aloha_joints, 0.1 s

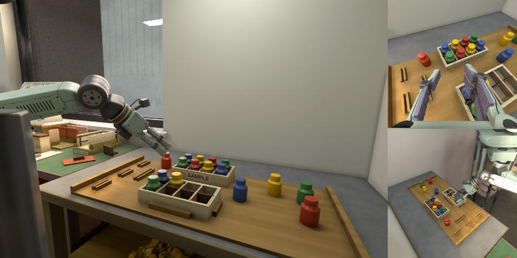R joints -25 94 70 129 100 62 -36, 540 -399 143, 18 -71 -68, -97 -25 1, 52. Torso joints 548. Base. Camera -75 -218 310, 88 -44 -17, -45 -89 2
[-0.429, 1.641, 1.228, 2.256, 1.740, 1.089, -0.623, 0.44, 0.548, 0.000, 0.000, 0.000]

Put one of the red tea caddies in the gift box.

[-0.358, 1.680, 1.282, 2.168, 1.863, 1.116, -0.775, 0.44, 0.548, 0.000, 0.000, 0.000]
